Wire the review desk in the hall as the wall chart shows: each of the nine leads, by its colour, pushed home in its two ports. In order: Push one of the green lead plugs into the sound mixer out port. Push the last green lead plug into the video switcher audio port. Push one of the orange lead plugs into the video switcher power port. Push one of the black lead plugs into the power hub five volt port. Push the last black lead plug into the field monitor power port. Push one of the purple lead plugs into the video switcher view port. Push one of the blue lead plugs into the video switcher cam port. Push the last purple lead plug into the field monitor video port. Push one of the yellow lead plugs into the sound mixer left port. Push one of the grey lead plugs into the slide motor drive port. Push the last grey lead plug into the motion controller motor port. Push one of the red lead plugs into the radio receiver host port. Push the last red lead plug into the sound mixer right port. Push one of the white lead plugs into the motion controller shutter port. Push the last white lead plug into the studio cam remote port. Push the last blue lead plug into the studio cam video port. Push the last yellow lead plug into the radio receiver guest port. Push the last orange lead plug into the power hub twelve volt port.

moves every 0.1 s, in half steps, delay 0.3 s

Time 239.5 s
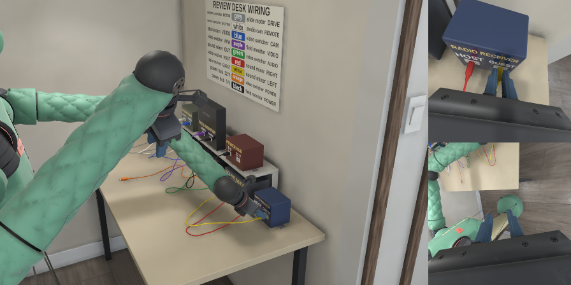C522 R470590451485585550551550431030e399612355 L545712572563571532545500411011e424629637

L499496504501500496514
hold
hold
hold
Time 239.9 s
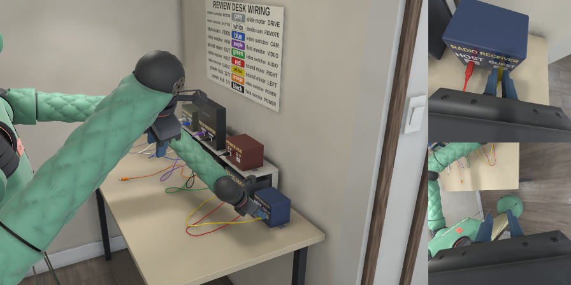C522 R470590451484585550551550431030e399612355 L545712572563571532546500411011e424629637

L496494501
L486486496
L475474491500502500500
L456458486499504502500
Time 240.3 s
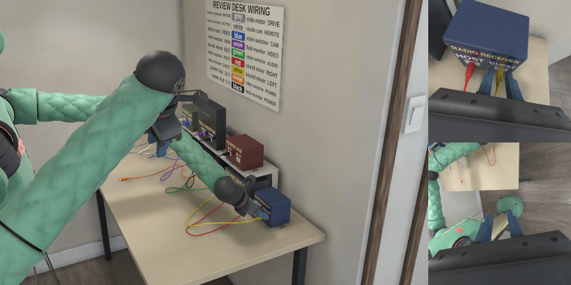C522 R470590451484585550551550431030e399612355 L545713573564570533546500411025e424629637

L438446485499510504503
L419438495498522506500e480456559
L407436506495534509500e465444584
L397436522496544514500e447444604
